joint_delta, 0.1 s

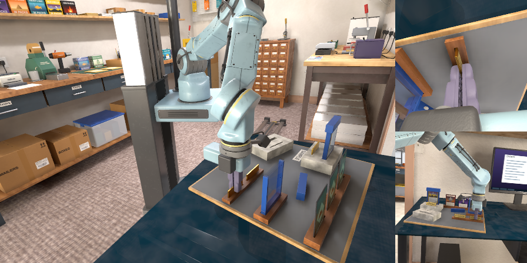R joints 52 63 -34 79 25 58 8, 268 -579 34, 0 0 -100, -86 52 0, 2. Torso joints 497. Base. Camera 281 -1010 359, -20 90 -40, 98 18 -7

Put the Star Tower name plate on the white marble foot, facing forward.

R498492497502494506500498 B500500500
